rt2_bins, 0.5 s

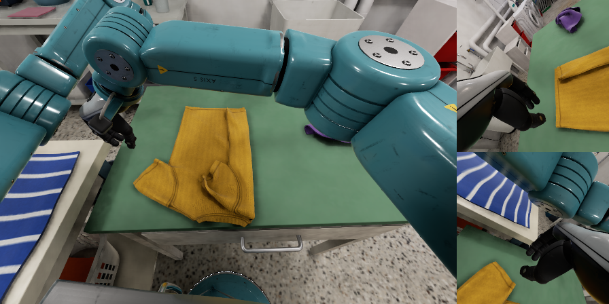R 408 261 968, 0 0 -100, 21 98 0, 22, tips 15 28 124, 21 65 126, 4 65 125. L 683 209 972, 0 0 -100, -60 80 0, 20, tips 15 -29 124, 21 -64 126, 4 -64 126. Base. Head 6 53. Camera 183 7 1257, 60 6 -80, 10 -100 0

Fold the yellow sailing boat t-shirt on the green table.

0 128 128 99 128 129 128 196 128 128 128 128 128 128 128 128 128 129 128 99 128 129 128 201 128 128 128 128 128 128 128 128 128 128 128 128 128 128
